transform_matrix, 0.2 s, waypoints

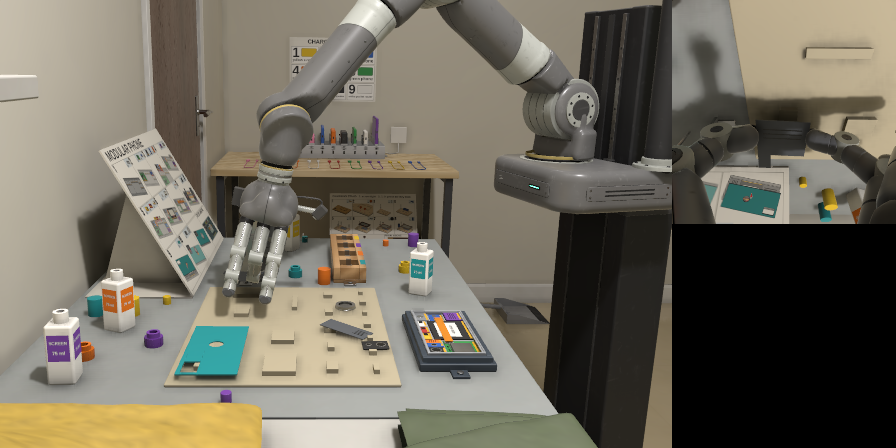R 709 64 42, 18 -6 -98, 31 95 0, 45, tips 0 -37 158, 30 117 164, 0 31 160, -30 116 164. Camera 914 1213 407, -29 -93 -23, -96 29 2
matrix: -0.935 0.306 0.179 0.709 0.300 0.952 -0.056 0.064 -0.188 0.001 -0.982 0.042; gripper: 0.045; thumb: 0.000 -0.037 0.158; index: 0.030 0.117 0.164; middle: 0.000 0.031 0.160; ring: -0.030 0.116 0.164

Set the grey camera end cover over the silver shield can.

matrix: -0.938 0.296 0.179 0.690 0.291 0.955 -0.055 0.090 -0.188 0.001 -0.982 0.044; gripper: 0.042; thumb: 0.000 -0.036 0.159; index: 0.030 0.117 0.163; middle: 0.000 0.030 0.160
